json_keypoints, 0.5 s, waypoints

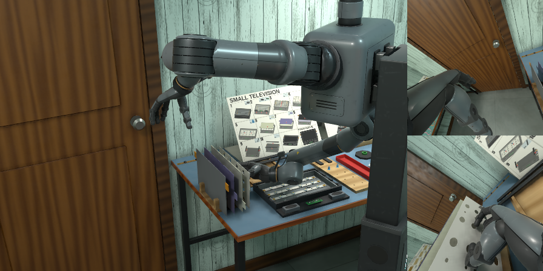R 497 -94 95, 56 83 0, 82 -55 -16, 24, tips 17 19 108, 26 74 109, 6 44 75, -13 40 66. L 529 199 402, 0 1 -100, -100 0 0, 96, tips 17 13 122, 29 -106 123, 6 -107 125, -18 -107 121. Base. Camera -432 1310 968, 56 -73 -39, -81 -59 -5
{"right": {"points": [429.9, -193.4, 94.8, 478.9, -81.8, 98.9, 514.6, -105.7, 91.9], "thumb": [17.3, 18.6, 108.1], "index": [26.4, 73.5, 109.2], "middle": [5.6, 43.8, 74.8], "ring": [-13.1, 39.9, 66.4]}, "left": {"points": [529.1, 198.1, 521.6, 471.2, 199.1, 401.5, 587.2, 199.0, 401.6], "thumb": [16.9, 12.7, 122.0], "index": [29.1, -106.0, 123.5], "middle": [5.6, -106.9, 124.6], "ring": [-18.0, -107.0, 121.0]}, "base": [0.0, 0.0, 0.000]}

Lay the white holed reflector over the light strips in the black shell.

{"right": {"points": [433.6, -187.1, 94.3, 482.5, -75.5, 98.3, 518.2, -99.3, 91.3], "thumb": [17.3, 18.8, 108.1], "index": [26.1, 73.8, 109.3], "middle": [5.6, 43.9, 74.9], "ring": [-13.2, 39.9, 66.5]}, "left": {"points": [529.3, 197.9, 521.7, 471.4, 198.9, 401.6, 587.4, 198.7, 401.7]}, "base": [0.0, 0.0, -0.001]}
